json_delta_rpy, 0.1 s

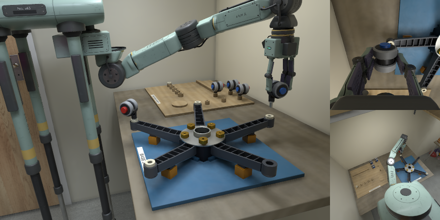R 724 -417 200, 1 0 -100, -100 3 -1, 49. Base. Camera 181 -1066 419, 23 91 -35, 96 -26 -6

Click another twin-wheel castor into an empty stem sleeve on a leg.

{"arm": {"position": {"x": -0.1, "y": 0.0, "z": -3.5}, "grip": 0.33}}
